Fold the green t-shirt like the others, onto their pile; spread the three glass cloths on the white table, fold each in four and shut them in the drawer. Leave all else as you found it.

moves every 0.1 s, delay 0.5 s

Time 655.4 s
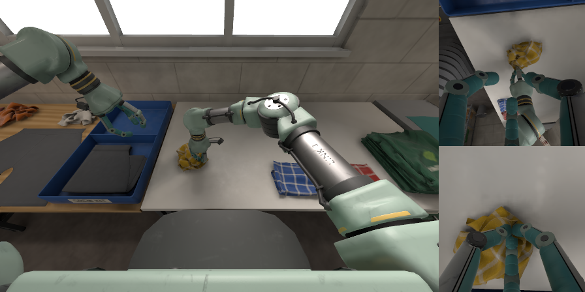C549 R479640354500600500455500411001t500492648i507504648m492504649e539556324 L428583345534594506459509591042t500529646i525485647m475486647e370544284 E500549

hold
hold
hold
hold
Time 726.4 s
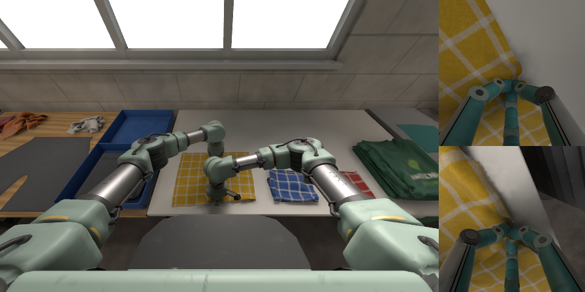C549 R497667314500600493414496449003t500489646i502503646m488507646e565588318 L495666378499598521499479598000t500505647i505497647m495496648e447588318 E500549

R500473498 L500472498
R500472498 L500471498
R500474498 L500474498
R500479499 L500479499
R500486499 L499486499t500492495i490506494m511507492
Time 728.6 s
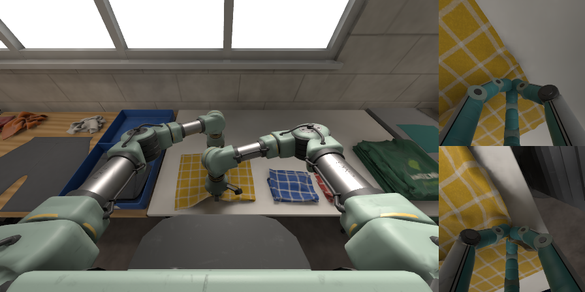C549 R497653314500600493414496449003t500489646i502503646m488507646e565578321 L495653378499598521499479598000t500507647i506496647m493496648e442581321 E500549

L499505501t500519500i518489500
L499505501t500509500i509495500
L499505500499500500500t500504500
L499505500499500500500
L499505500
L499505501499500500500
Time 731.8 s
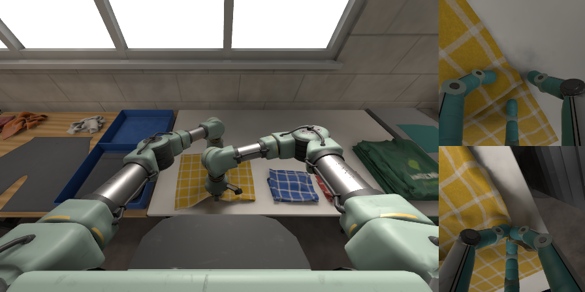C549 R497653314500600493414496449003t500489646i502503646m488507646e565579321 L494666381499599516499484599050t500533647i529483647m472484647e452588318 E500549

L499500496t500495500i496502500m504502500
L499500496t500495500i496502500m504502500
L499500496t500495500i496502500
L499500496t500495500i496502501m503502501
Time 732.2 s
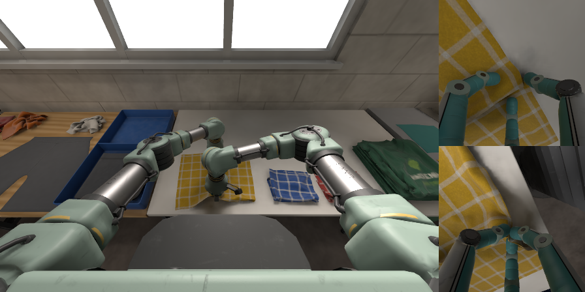C549 R497653314500600493414496449003t500489646i502503646m488507646e565579321 L494666380499599516499484599038t500527647i523487647m476486646e451588318 E500549

L499500496t500495500i496502501m503502501
L499500496t500495500i496502500m504502501
L499500496t500495500i495503500m505502500
L499500496t500494500i495503500m505502500
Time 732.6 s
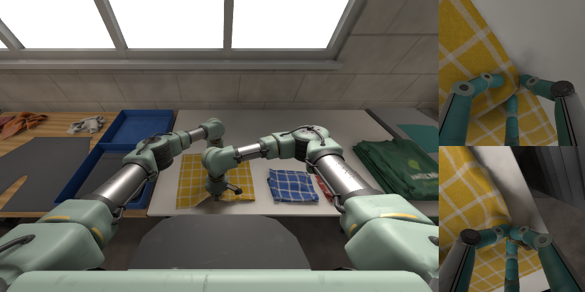C549 R497653314500600493414496449003t500489646i502503646m488507646e565579321 L494667380499599516499484599027t500521647i518489646m481489646e451588318 E500549

L499500496t500494500i495502500m505502500
L499500496t500494500i495502500m505502500
L499500496t500494499i495503500m505502500
L499500496t500492499i495503500m506502500
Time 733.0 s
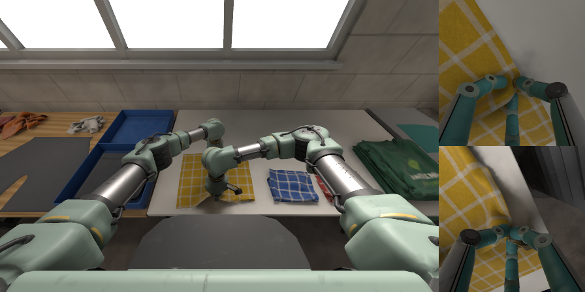C549 R497653314500600493414496449003t500489646i502503646m488507646e565579321 L494666379499599516499484599016t500515647i514492647m484492647e450588318 E500549

L499501495t500496498i497501499m503500499e502499501
Lt500486493i486508491m514507492
Lt500477486i475514481m525513482
Lt500471481i468518473m532517474
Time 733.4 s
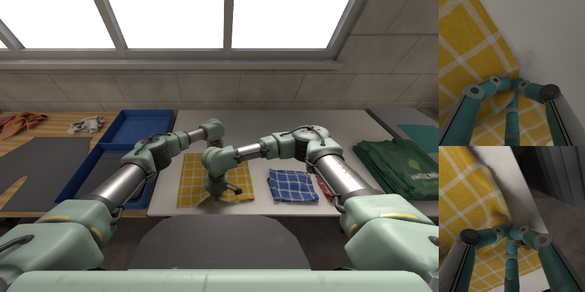C549 R497653314500600493414496449003t500489646i502503646m488507646e565579321 L494667379499599516499484599006t500510648i509495647m489495647e449588318 E500549

Li469518474m532517475
L499501497
Lt500472482
L499501497
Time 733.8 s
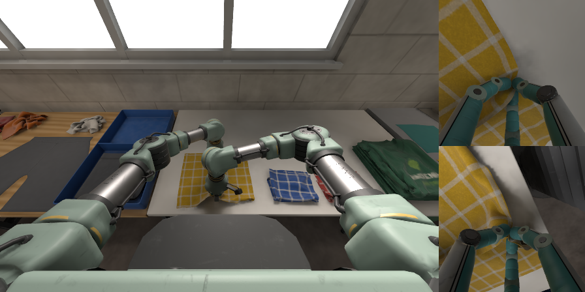C549 R497653314500600493414496449003t500489646i502503646m488507646e565579321 L494666378499599516499484599004t500509649i508495648m489495648e449588318 E500549

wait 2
L499496497
L499491497
L499483497
L499475498
L500470498
L500469499
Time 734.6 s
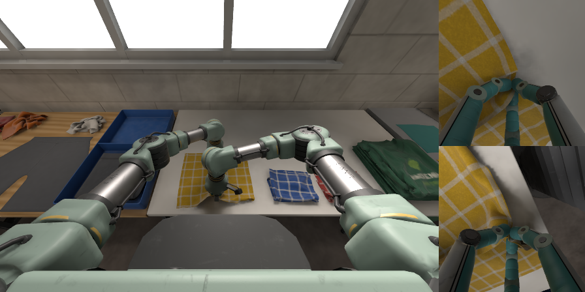C549 R497653314500600493414496449003t500489646i502503646m488507646e565579321 L494666378499599516499484599002t500508648i507495647m490495647e448587318 E500549

L500473498
L500478499
L500486498
hold
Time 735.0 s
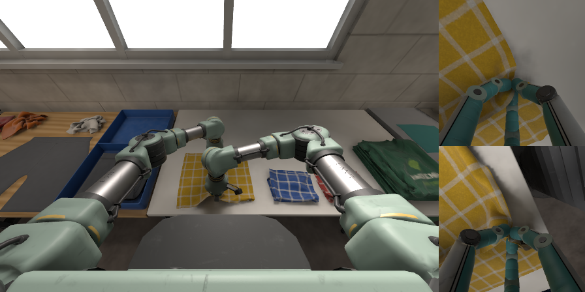C549 R497653314500600493414496449003t500489646i502503646m488507646e565579321 L494662377499599516499484599002t500507648i507495647m490495647e446586319 E500549

hold
hold
hold
R500492499 L499491499
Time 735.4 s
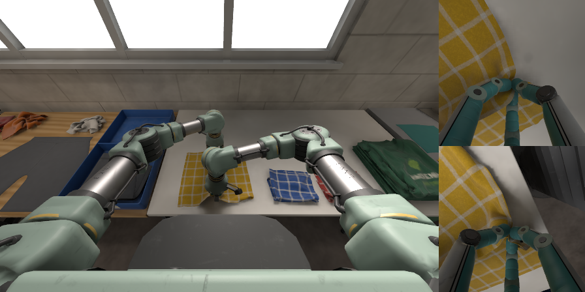C549 R497653314500600493414496449003t500489646i502503646m488507646e565579321 L494654377499599516499484599002t500507648i507495647m490495647e443581321 E500549

R500484499 L499484499
R500473499 L500473499
R500465498 L500466498
R500460499 L500459498
R500458498 L500457498
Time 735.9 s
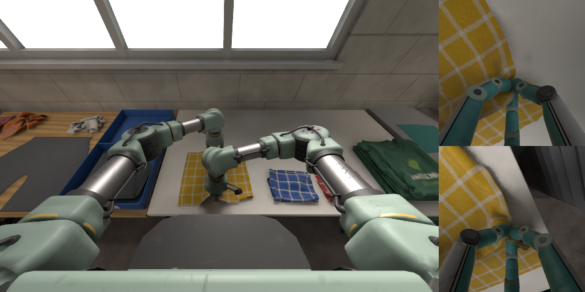C549 R497653314500600493414496449003t500489646i502503646m488507646e565579321 L494653377499599516499484599002t500507648i507495647m490495647e443580321 E500549

R500457499 L500456498
R500457498 L500457499e497473504
R500457499 L500457499
R500457498 L500457499
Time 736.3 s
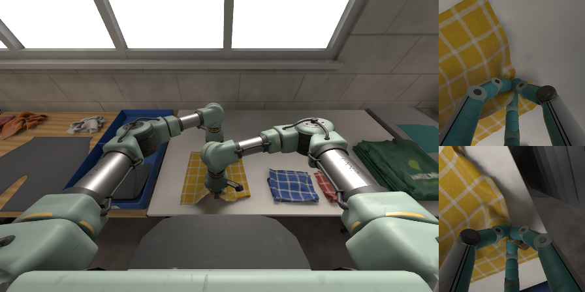C549 R497645314500600493414496449003t500489646i502503646m488507646e566574322 L494645377499599516499484599002t500507648i507495647m490495647e441577322 E500549

R500457499 L500457498
R501458499500499500500 L499458499500499499500
R504468502501494499500 L497468501500495498500
R508479505502489498500 L494479504501490497500
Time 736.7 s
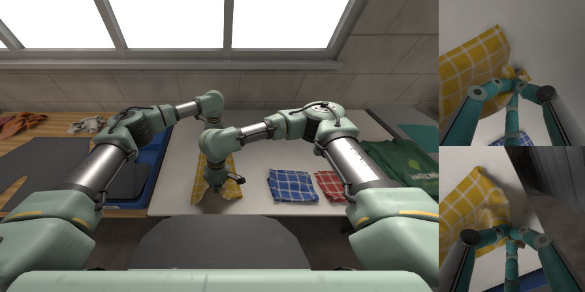C549 R497632314500600494414496449003t500489646i502503646m488507646e566562324 L494631377499599516499484599002t500507648i507495647m490495647e439569324 E500549

R514489510503486497500 L489489507501486497500
R520494515503484497500e515502498 L485493510502484496500
R523495518504484497500e519505497 L482495510502484496500
R524495519504483497500 L482495510502484495500
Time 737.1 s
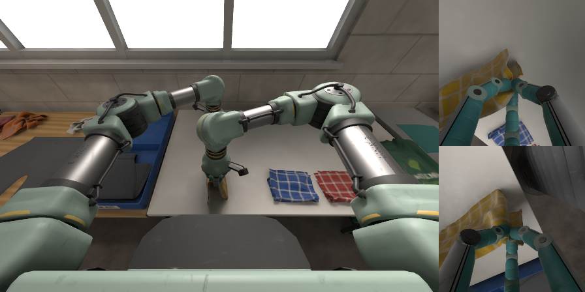C549 R497618314500600494414496448003t500489646i502503646m488507646e566550325 L494618378500599516498484599002t500507648i507495647m490495647e438560325 E500549

R522496518504483497500 L483496508502484495500
R521495518504483497500 L484494507502484495500
R519494519504484497500 L485493506502484496500
R519495519504484497500 L486494505502484496500
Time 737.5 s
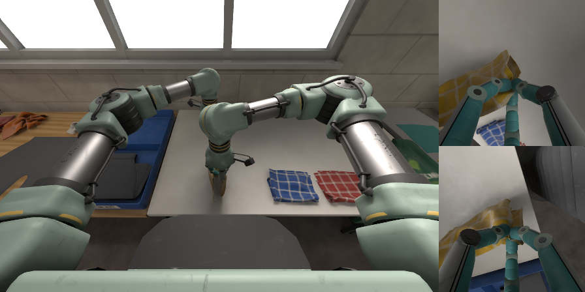C549 R502615318503600497423500436003t500489646i502503646m488507646e568546324 L490614380501598518483483597002t500507648i507495647m490495647e436557325 E500549

R519495520504484497500 L486494504502484496500
R519495521504483497500 L487494503502484496500
R518494522505483497500 L487494503502484495500
R518494523505483498500 L488495502502484495500
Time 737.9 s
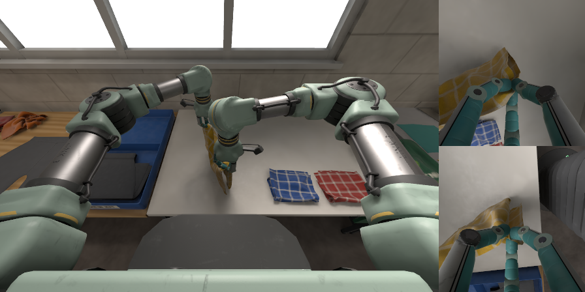C549 R509613324506600502437505423003t500489646i502503646m488507646e574547323 L485613384503598520465482592002t500507648i507495647m490494647e431556324 E500549

R517494523505484497500 L488495501502484495500
R517495524504484497500 L488494500502483496500
R516495524504483497500 L489494499502484496500
R516495525504483497500 L490494499502484496500
